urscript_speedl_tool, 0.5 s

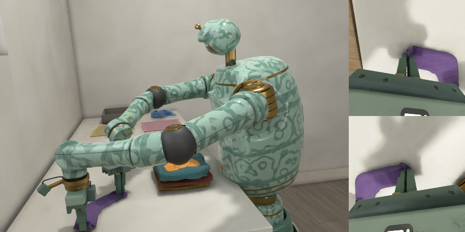R -218 464 960, -6 100 -3, 72 7 69, 3. L -286 464 755, -1 100 5, -15 -5 99, 4. Base. Camera 1282, -1 22 98, 100 6 0

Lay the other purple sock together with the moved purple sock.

speedl(in_tool([0.005, -0.010, -0.109, 0.01, -0.01, 0.02]), a=5) # right
rq_move(255) # right
speedl(in_tool([0.001, 0.006, -0.109, 0.00, 0.00, 0.00]), a=5) # left
rq_move(240) # left
set_base([0.000, 0.000, 0.000])
